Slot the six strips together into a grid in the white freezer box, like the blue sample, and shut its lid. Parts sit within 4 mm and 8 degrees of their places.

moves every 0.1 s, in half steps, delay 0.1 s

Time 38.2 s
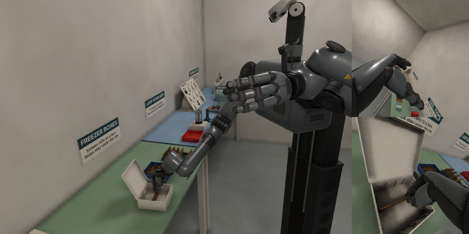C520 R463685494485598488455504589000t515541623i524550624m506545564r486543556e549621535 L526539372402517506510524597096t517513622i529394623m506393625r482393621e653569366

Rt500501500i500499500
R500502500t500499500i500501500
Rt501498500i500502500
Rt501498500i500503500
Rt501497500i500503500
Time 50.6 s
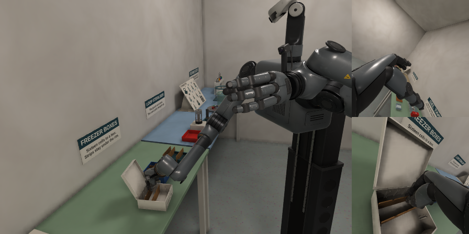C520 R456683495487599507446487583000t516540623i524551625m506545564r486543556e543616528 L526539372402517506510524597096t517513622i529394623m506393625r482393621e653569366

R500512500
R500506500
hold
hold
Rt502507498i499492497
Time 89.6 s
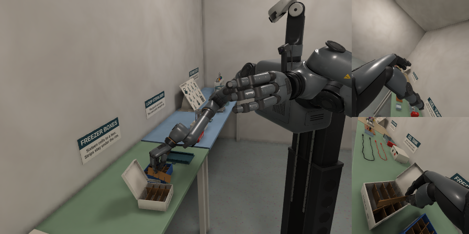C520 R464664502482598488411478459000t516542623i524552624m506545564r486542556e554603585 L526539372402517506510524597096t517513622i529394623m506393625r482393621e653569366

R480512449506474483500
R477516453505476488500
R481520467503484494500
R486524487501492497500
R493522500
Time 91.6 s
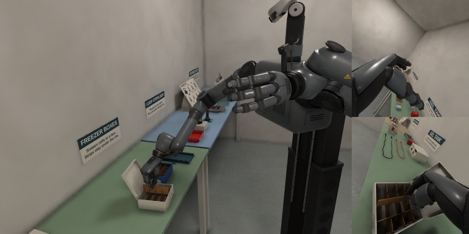C520 R458676490500599489419494441000t517541623i524552624m506545564r486542556e535597570 L526539372402517506510524597096t517513622i529394623m506393625r482393621e653569366

R498510501498500497500
R500506500
hold
hold
R500506500
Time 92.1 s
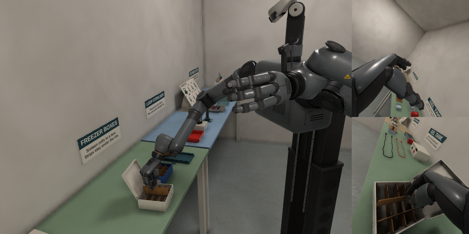C520 R458678490502599489419495441000t517541623i524552624m506545564r486542556e534597570 L526539372402517506510524597096t517513622i529394623m506393625r482393621e653569366

R501512502
R501518502
R500520500
R500522500501500502500
R500522500
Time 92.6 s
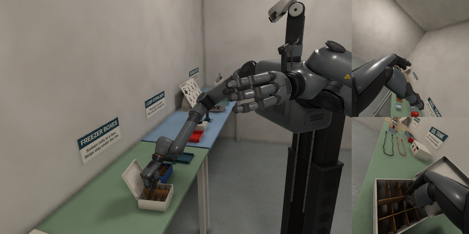C520 R458682491502599489419495441000t517541623i524552624m506545564r486542556e535599568 L526539372402517506510524597096t517513622i529394623m506393625r482393621e653569366

R500520500
R500514500
R500508500
hold
hold
hold
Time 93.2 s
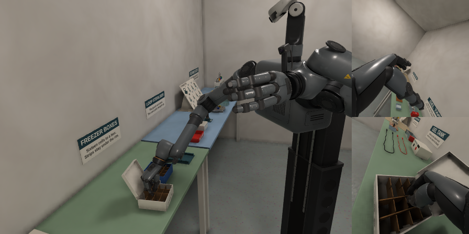C520 R458686491501599489419494441000t517542623i524552624m506545564r486542556e536601566 L526539372402517506510524597096t517513622i529394623m506393625r482393621e653569366

Re491488501
hold
Re486482499
Rt502507498i499492497
Rt500501500i500499500
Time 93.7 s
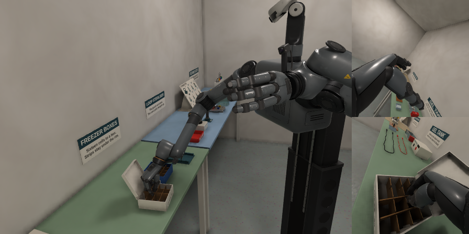C520 R458686490501599489419494441000t516541623i524552624m506545564r486542556e533598566 L526539372402517506510524597096t517513622i529394623m506393625r482393621e653569366

Rt500499500i500501500
Rt500499500i500502500
Rt501498500i500502500
Rt501497500i500502500
Rt501496500i500503500
hold
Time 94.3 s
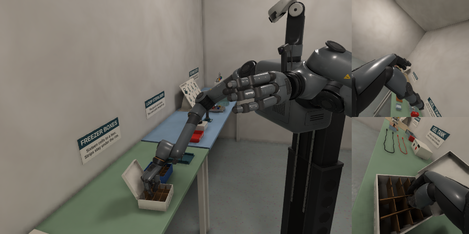C520 R458686490501599489419495441000t516538623i524555625m506545564r486542556e533598566 L526539372402517506510524597096t517513622i529394623m506393625r482393621e653569366

hold
hold
hold
R500498500t500499500
R500490500
R500478500
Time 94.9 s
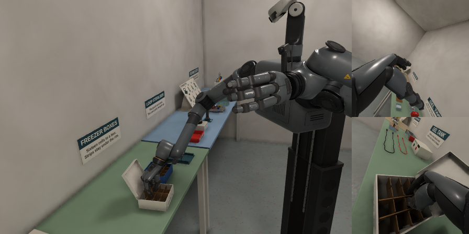C520 R458686490501599489419495441000t517536623i524557625m506545564r486542556e533598566 L526539372402517506510524597096t517513622i529394623m506393625r482393621e653569366

R504462502t500499500m500499503r500499503
R510448506500502500500t500499500i500501500m500500506r500498506
R515450517499508503500t500499500m500500506r500498507
R515468542496520509500t500499500i500501500m500500506r500499506
R516486563495528515500m500499505r500500504
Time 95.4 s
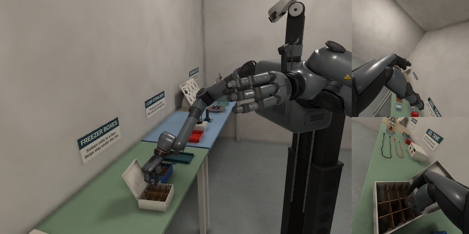C520 R461674495497599488415491447000t516535623i525558625m506545570r487540563e538596576 L526539371402517506510524597096t517513622i529394623m506393625r482393621e653569366

R513496566493528520500m500499504r500500503
R510502566492528523500
R511504563491528524500m500500502
R511504563492528526500m500500501
R511504563492528526500
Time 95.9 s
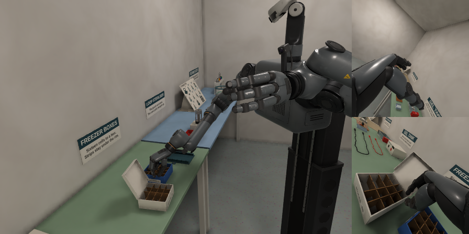C520 R463673511475596485409472470001t516534623i525559625m506544575r487540566e557607583 L526539372402517506510524597096t517513622i529394623m506393625r482393621e653569366

R511504563492528526500
R512504565492528526500e606562455
R511506563492528523500e600558437
R511508558492526523500e588550425
R513508557494526522500e571534431
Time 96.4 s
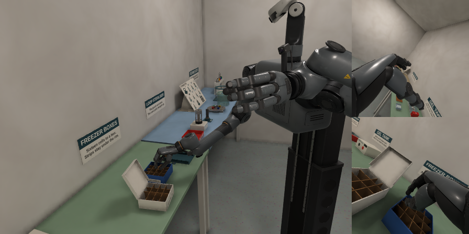C520 R465672529448585488415447499001t516534623i525559625m506544575r487540566e589626570 L526539372402517506510524597096t517513622i529394623m506393625r482393621e653569366

R514512559495526519500e548516463
R513512562492526518500
R512506569491530512500
R509500576491532501500
R507498572491532489500
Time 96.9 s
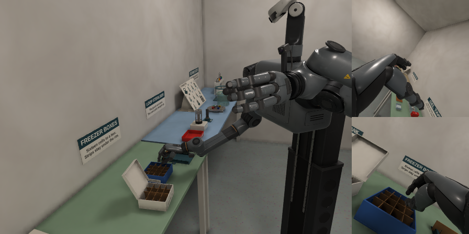C520 R468674546436577498425438522001t516534623i525559625m506544575r487540566e597627566 L526539372402517506510524597096t517513622i529394623m506393625r482393621e653569366

R506496566492530482500
R504498562491528477500
R504500562490528476500
R504502562490528476500
R504502562490528476500
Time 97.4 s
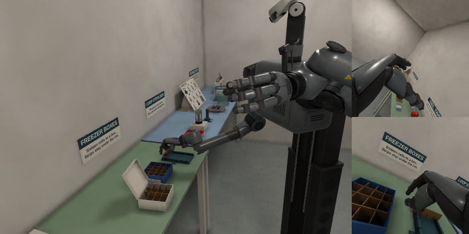C520 R470673567454589507425457550001t516534623i525559625m506544575r487540566e598630559 L526539372402517506510524597096t517513622i529394623m506393625r482393621e653569366

R504498562490528476500
R505496560490528476500
R505498560491528477500
R502498563490528478500
R503500565490528478500
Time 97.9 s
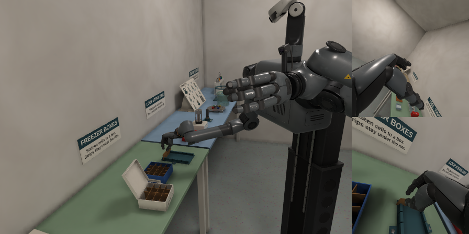C520 R472674583474596507433477571001t516534623i525559625m506544575r487540566e592629562 L526539372402517506510524597096t517513622i529394623m506393625r482393621e653569366

R505500564492528479500
R506504561495528484500
R504512555497524490500
R502522536498516497500
R501528513
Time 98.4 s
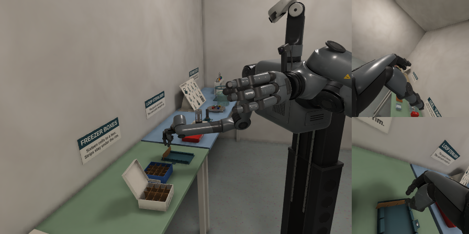C520 R474676599489599504450491586001t516534623i525559625m506544575r487540566e582628563 L526539372402517506510524597096t517513622i529394623m506393625r482393621e653569366

R501520502
hold
hold
R502508499e501498506
R503518501
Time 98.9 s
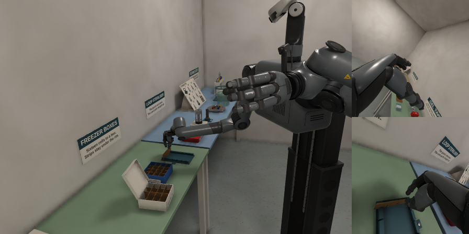C520 R474679599489599505452491587001t516534623i525559625m506544575r487540566e580628562 L526539372402517506510524597096t517513622i529394623m506393625r482393621e653569366

R501518502
R500518500
R500516500
R500514500
R500508500
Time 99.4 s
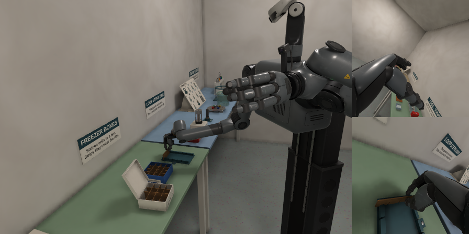C520 R474684600489599505452491587001t516534623i525559625m506544575r487540566e580628563 L526539372402517506510524597096t517513622i529394623m506393625r482393621e653569366

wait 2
Rt501501500i500498500
Rt501504500i500496500
hold
Ri500496500
Rt500503500i500495500
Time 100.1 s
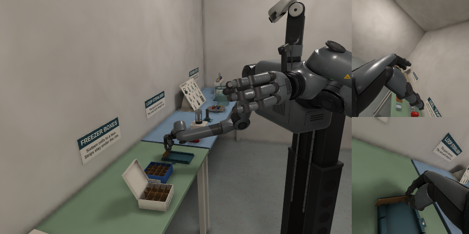C520 R474685600489599505452491587000t517537623i524555625m506544575r487540566e580628562 L526539372402517506510524597096t517513622i529394623m506393625r482393621e653569366

hold
Rt500499500i500498499
Rt501504498i500495497m500500499r500500499
Rt501510496i499490495m500500497r500500497
Rt502514495i499488494
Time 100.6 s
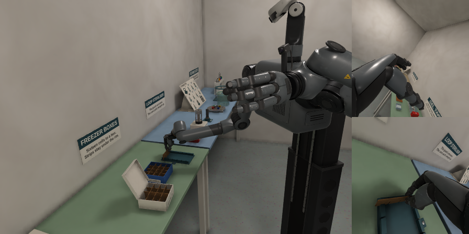C520 R474685600489599505452491587000t517537623i524552624m506544575r487540566e580628562 L526539372402517506510524597096t517513622i529394623m506393625r482393621e653569366

R500498500i499488495m500500497r500500497
R500486500m500500497r500500497
R500472500m500500497
R500462500m500500497r500500497
R500454500m500500497r500500497
